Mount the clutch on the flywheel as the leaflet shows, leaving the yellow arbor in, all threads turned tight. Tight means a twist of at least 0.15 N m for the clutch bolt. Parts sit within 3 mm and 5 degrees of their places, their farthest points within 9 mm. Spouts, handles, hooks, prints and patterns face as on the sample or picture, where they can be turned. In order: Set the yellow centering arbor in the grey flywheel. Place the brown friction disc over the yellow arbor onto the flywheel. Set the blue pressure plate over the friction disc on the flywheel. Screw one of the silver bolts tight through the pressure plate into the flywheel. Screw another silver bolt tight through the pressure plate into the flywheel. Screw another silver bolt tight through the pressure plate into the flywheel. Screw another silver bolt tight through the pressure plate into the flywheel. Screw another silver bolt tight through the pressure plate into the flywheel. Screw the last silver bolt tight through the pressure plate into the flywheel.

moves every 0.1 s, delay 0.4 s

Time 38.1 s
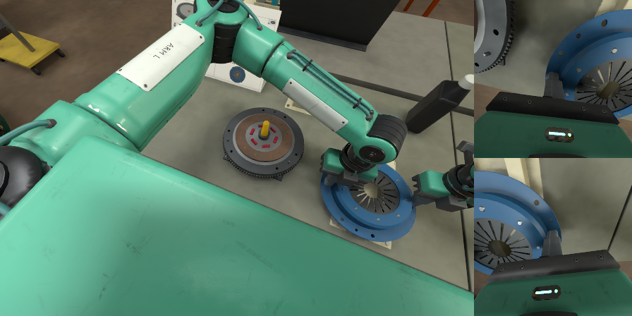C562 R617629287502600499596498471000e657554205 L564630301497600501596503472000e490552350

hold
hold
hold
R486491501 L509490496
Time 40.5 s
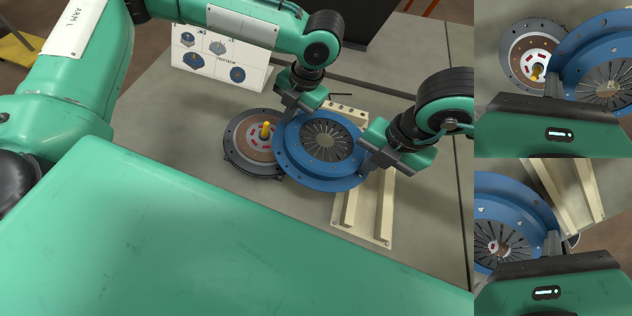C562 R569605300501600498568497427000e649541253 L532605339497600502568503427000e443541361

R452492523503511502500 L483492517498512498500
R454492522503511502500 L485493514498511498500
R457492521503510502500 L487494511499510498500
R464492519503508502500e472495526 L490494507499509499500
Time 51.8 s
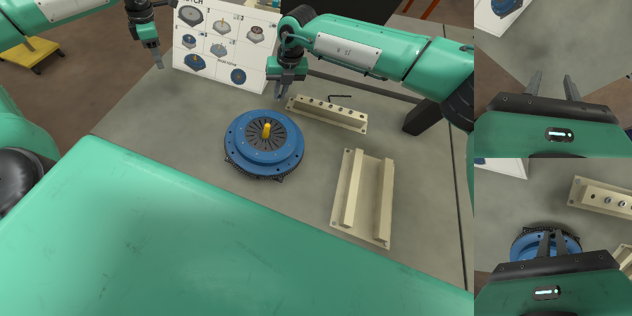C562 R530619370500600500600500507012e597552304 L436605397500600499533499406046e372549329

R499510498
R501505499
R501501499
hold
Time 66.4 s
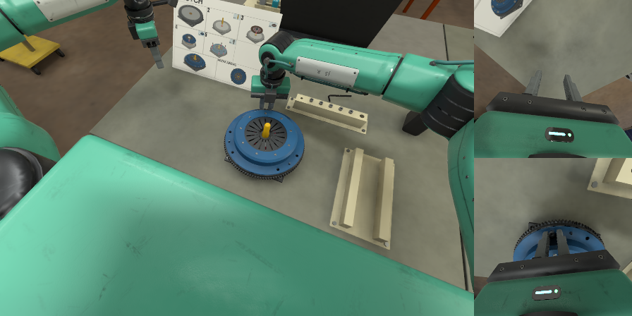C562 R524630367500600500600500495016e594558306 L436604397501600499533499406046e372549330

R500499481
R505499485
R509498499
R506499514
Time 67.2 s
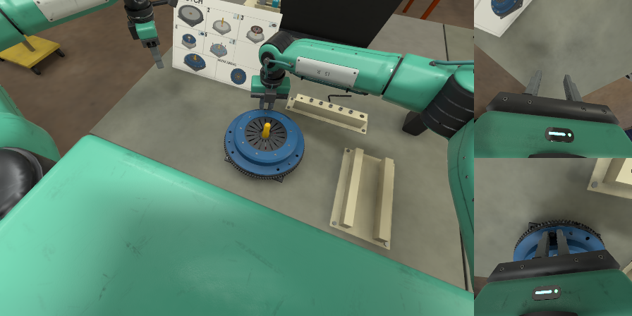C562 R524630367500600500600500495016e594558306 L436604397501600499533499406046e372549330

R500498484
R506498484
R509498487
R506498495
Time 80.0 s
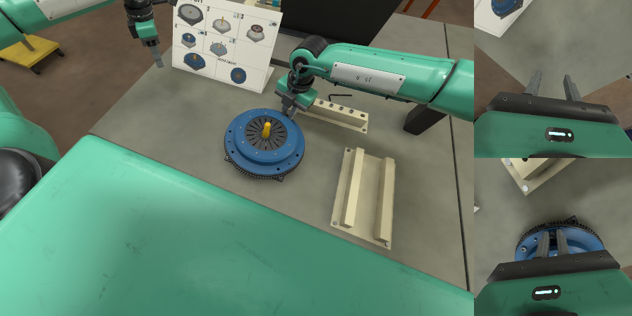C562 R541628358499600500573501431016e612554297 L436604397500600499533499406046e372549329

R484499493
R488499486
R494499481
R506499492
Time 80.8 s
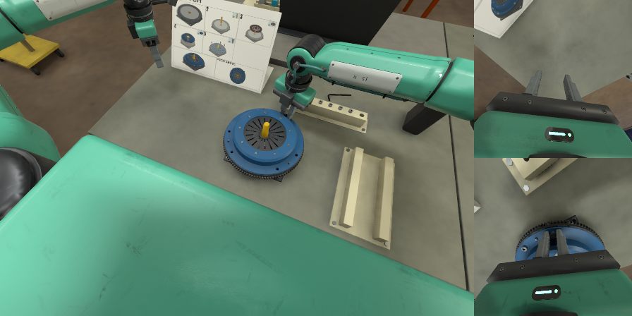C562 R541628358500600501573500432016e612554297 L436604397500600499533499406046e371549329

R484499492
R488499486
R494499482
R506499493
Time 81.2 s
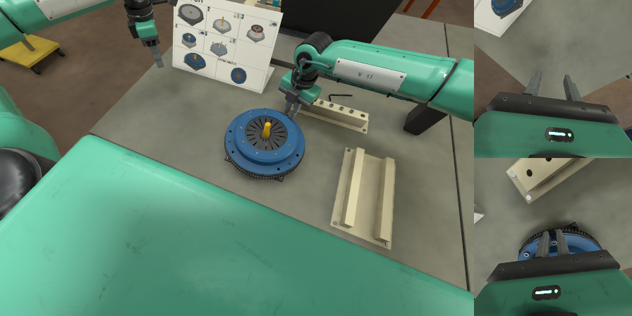C562 R543628363499600500573500431015e610555298 L436603397500600499533499406046e371549330

R515499507
R514499513
R505500511
R493500502
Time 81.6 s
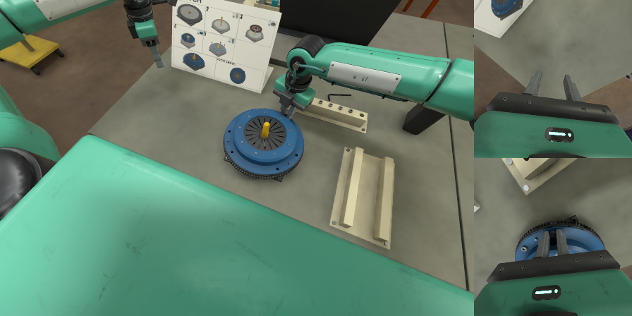C562 R541628358500600500573500432016e612555297 L436604397500600499533499406046e371549329

R484499492
R488499486
R494499482
R506498493
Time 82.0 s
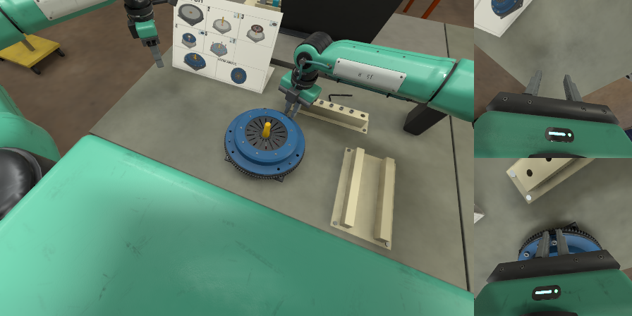C562 R543628363499600500573500431015e610555298 L436603397500600499533499406046e371549330

R515499507
R514500513
R505500511
R493499503
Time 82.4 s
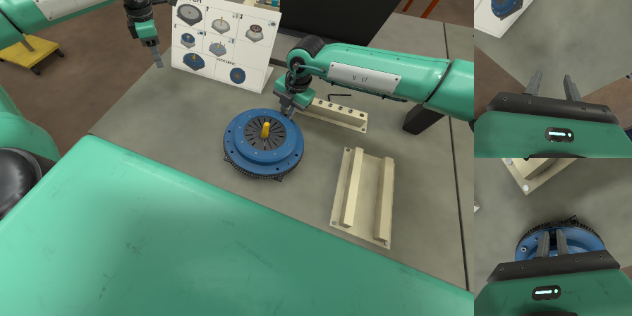C562 R541628358500600500573500432016e611555297 L436604397500600499533499406046e371549329

R484499492
R488499485
R494499481
R506499492
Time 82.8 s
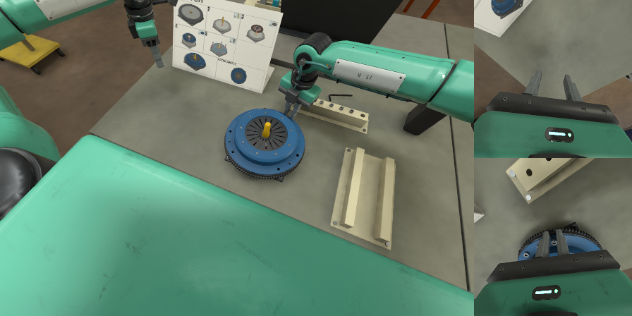C562 R543629363499600500573500431015e610556298 L436603397500600499533499406046e371549330

R515499507
R514500513
R506500512
R493499503
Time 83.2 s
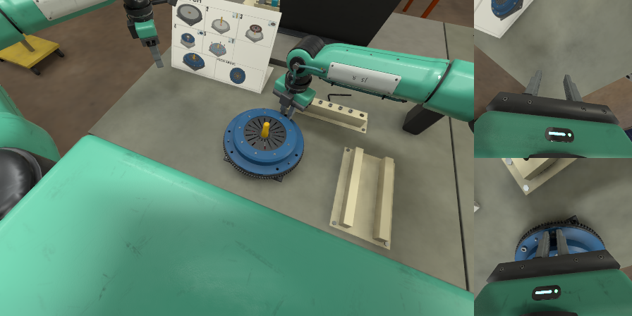C562 R541628358500600500573500432016e612555297 L436604397500600499533499406046e371549329

R484499492
R489499485e497496502
R494499481e505497497
R506499492
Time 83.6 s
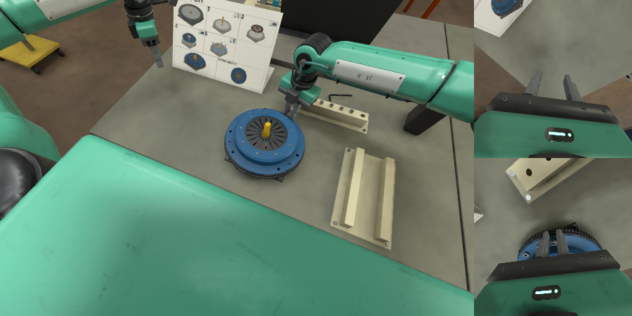C562 R543629363499600500573500431015e610556298 L436603397500600499533499406046e371549330

R515500507
R514500513
R506500511
R493500503
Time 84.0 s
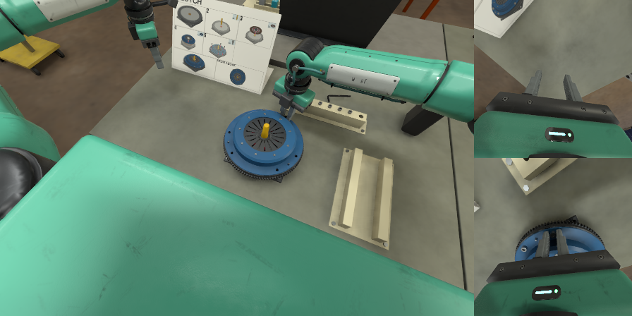C562 R541630358500600501573500432016e612555297 L436605397500600499533499406046e371549329

R484499492
R488499486
R494499482
R506498493
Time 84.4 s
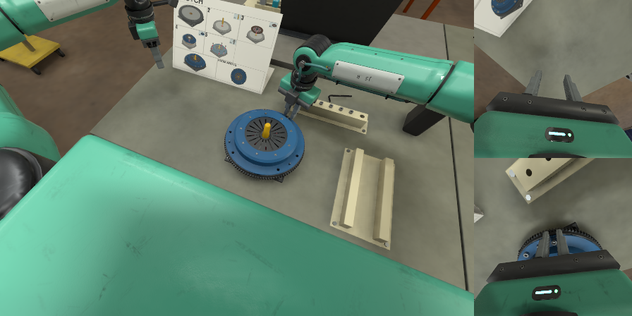C562 R543630363499600500573500431015e610556298 L436604397500600499533499406046e371549330

R515499507
R514500512
R505500511
R493499503
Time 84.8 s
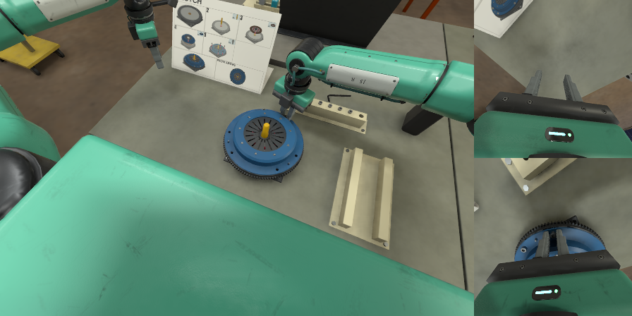C562 R541630358500600500573500432016e611556297 L436604397500600499533499406046e371549329

R484499492
R488499486
R494499481
R506498492
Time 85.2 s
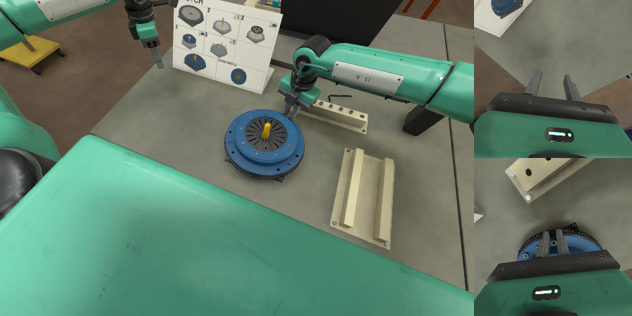C562 R543630363499600500573500431015e609556298 L436604397500600499533499406046e371549330

R515499507
R514500513
R506500512
R493499503
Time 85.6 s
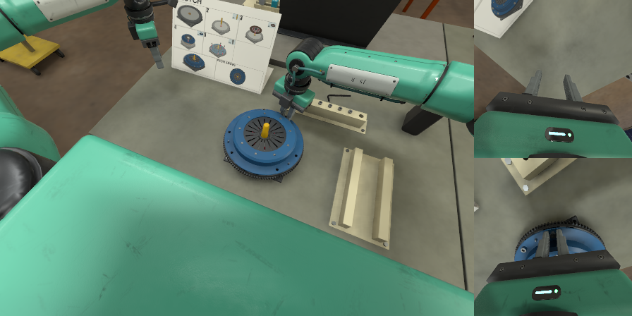C562 R541630358500600501573500432016e611556297 L436604397500600499533499406046e371549329

R484498492
R489499486
R494499481
R506498492
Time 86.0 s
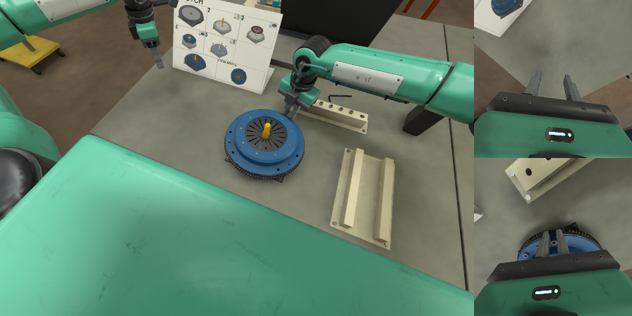C562 R543630363499600500573500431015e609557298 L436604397500600499533499406046e371549330

R515499507
R514499513
R505500511
R498499507
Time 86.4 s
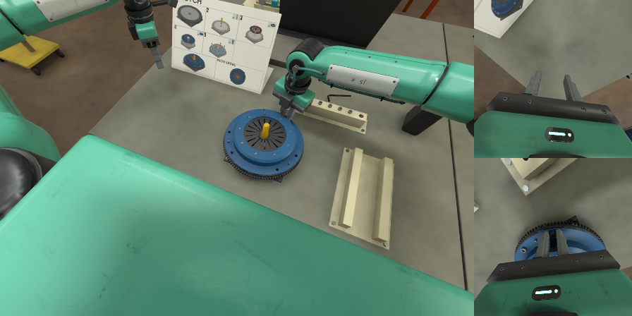C562 R541630358500600500573500432016e611556297 L436604397500600499533499406046e371549329

hold
hold
hold
hold
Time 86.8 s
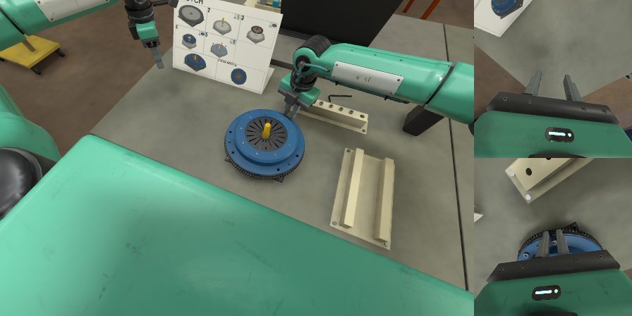C562 R543630363499600500573500431015e610557298 L436604397500600499533499406046e371549330

R495499493
R490499488
R494499485
R498500483
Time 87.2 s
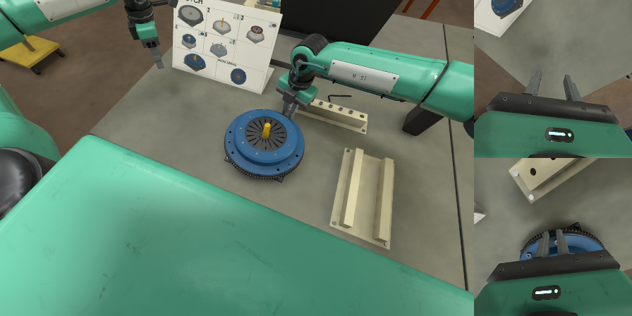C562 R543630363500600500573500431015e610557298 L436604397500600499533499406046e371549330

R500500487
R506498500499499500500
R502500501499493500500
R497500498500486500500
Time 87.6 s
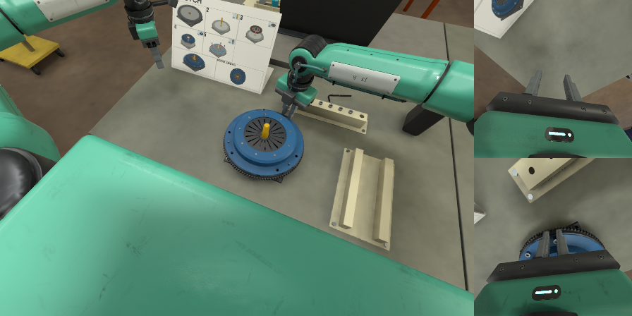C562 R542630360500600501573500431015e611556296 L436605396500600499533499406046e370549328

R496500497500483500500
R498499498500484500500
R499499499500491500500
R500499499500497500500
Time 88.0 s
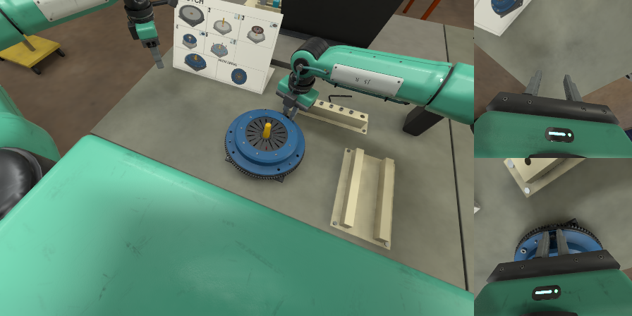C562 R542630360500600500578500437015e611556297 L436604397500600499533499406046e372549330

hold
R501499499500500500485
hold
hold
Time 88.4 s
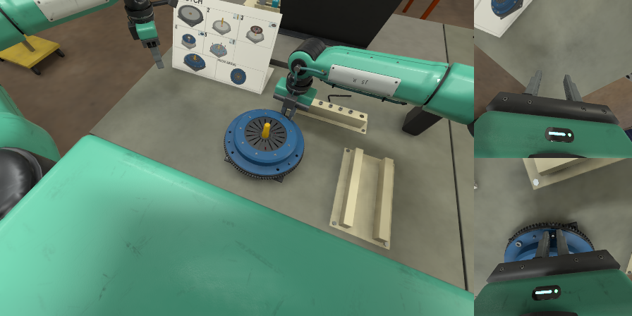C562 R541630359500600500588500452015e611557298 L436604397500600499533499406046e371549330

hold
R500499499500502500500
R500499499500511500500
R500499499500521500500
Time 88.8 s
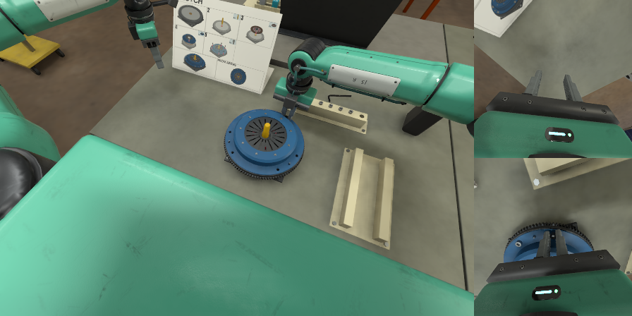C562 R541630359500600500588500453011e611557298 L436604397500600499533499406046e371549330

R500499499500527500500e498499501
R500499499500529501500
R500499499500527501500
R499499499500524500500
R499499499501515500500
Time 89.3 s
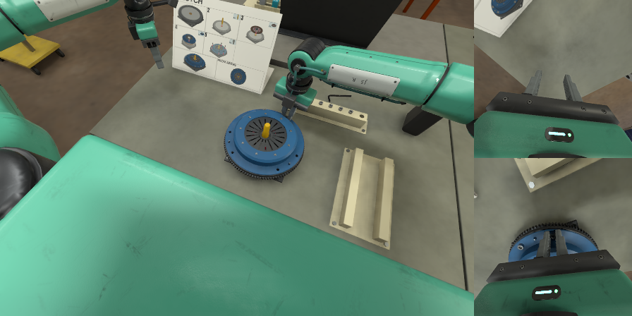C562 R541630359500600500576499436012e610556298 L436605397500600499533499406046e371549330

hold
R500499499500499501500
R500499499500497501500
R500499499500497500500
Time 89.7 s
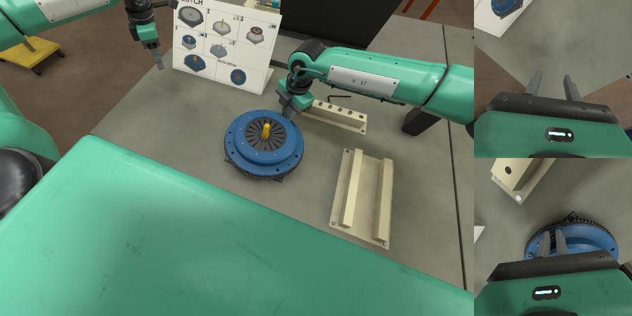C562 R541631359500600500548499412012e610557298 L436605397500600499533499406046e371549330

hold
hold
R500499499501501500500
R500499499501503500500
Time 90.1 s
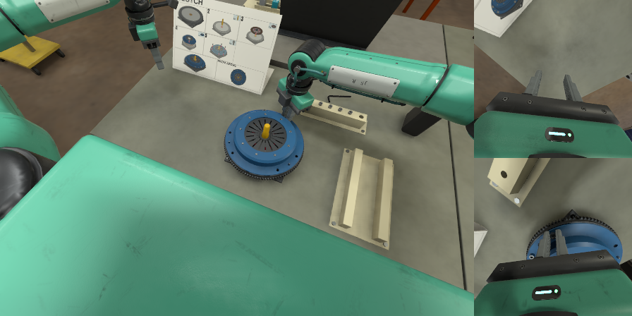C562 R541631359500600500548500412012e611557298 L436605397500600499533499406046e371549330

hold
hold
hold
R500499499500501501510
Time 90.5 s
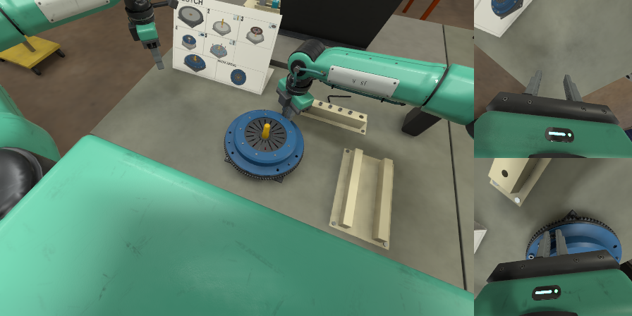C562 R541631359500600500548500412012e611557298 L436605397500600499533499406046e371549330

R500499499500501501505
R500499499500500500500
hold
R501497499
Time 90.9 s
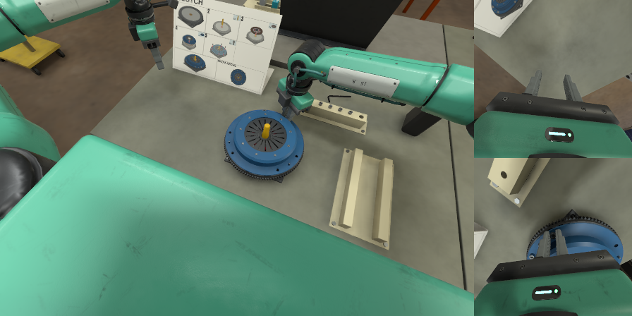C562 R541631359500600500546500411016e611557298 L436605397500600499533499406046e371549330

R501493499
R501488499
R503484500
R509486503500502500500
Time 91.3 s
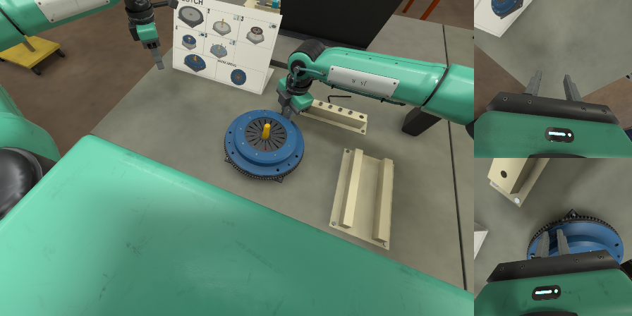C562 R541631359500600500546500411017e611557298 L436605397500600499533499406046e371549330

R517492507500504500500
R526497513500505500508
R536499518500507500500
R542500521500509500500
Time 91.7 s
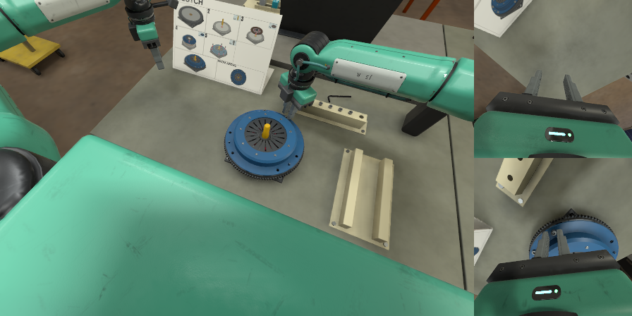C562 R543625360500600500545500411017e612554297 L436605397500600499533499406046e372549330

R543499521501509500500
R541499520501508500500
R536499518500507500500
R527502513500506500500
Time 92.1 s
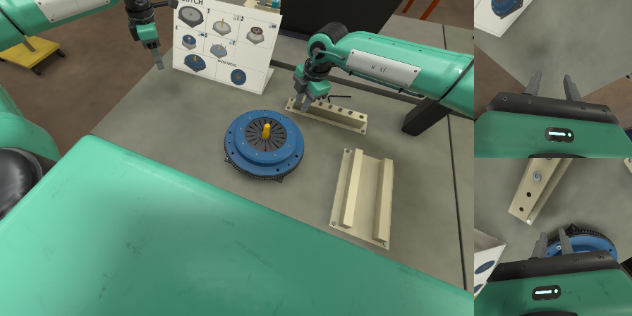C562 R557625368500600500536500407025e615554295 L436605397500600499533499406046e371549330

R518507508
R510513504501502499500
R504517501
R500515499
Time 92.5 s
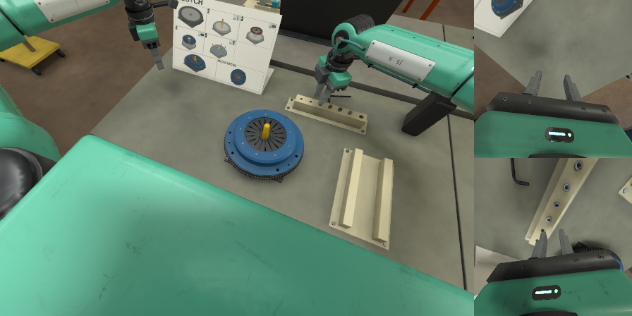C562 R572625376499600500525500403025e617556294 L436605397500600499533499406046e371549329

R500509498
R500504498
hold
hold
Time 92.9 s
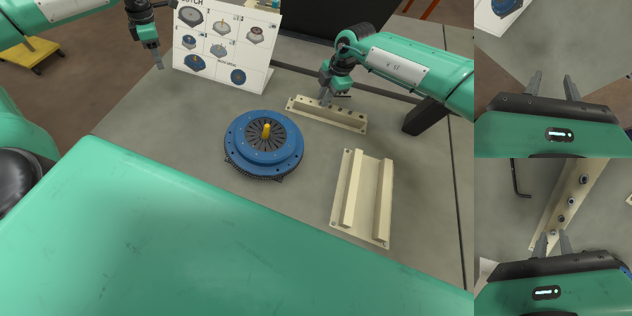C562 R575632378500600500523500403025e616559294 L436605397500600499533499406046e371549329

hold
hold
hold
R501499499500500500484
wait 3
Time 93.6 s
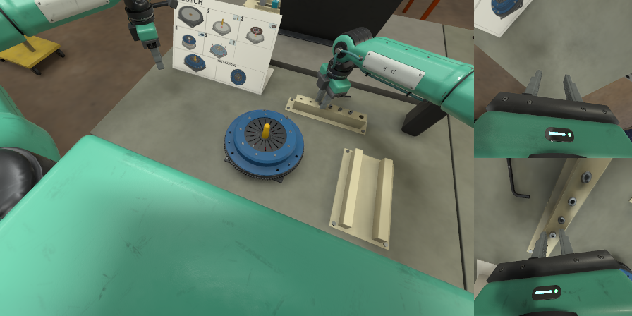C562 R575633378500600500523500403025e616560294 L436605397500600499533499406046e371549329

R500497499
R500495499
R500487498
R501478498
R501470498
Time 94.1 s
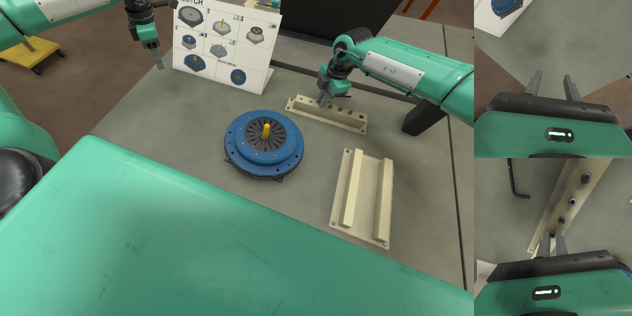C562 R575633378500600500523500403012e616560294 L436605397500600499533499406046e371549329

R500467499
R498472498
R494482496
R486491492500501501500
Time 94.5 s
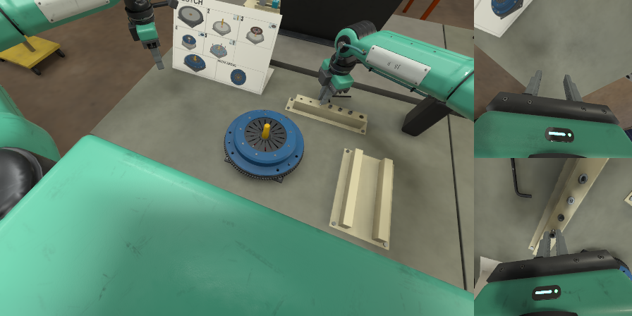C562 R575626378500600500523500403012e617555293 L436605397500600499533499406046e371549329

R477496489500502501500
R467498486500502500500
R459499483500503500500
R454499481500504500500e486497509
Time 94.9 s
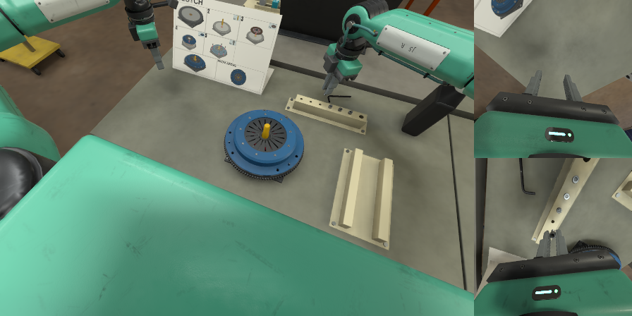C562 R573616377500600500523500403012e617551293 L436605397500600499533499406046e371549329

R454499480499504500500e484497510
R453499479499503500500e482499511 Le503501503
R453499479500503500500e479499512
R454499480500503500500
